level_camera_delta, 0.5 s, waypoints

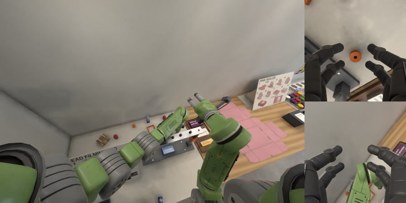R 225 412 335, 7 50 86, 75 55 -38, 45, tips 19 -31 147, 18 30 146, -18 30 146, -18 -30 146. L 179 815 366, 0 100 0, 44 0 90, 42, tips 19 29 147, 18 -29 147, -18 -28 147, -18 28 147. Base. Camera 1666, 0 77 64, 100 0 0

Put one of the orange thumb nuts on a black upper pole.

R500500500500500500499t500500500i500500500m500500500r500500500 L501535500500500500501t500500500i500500500m500500500r500500500 B500500500
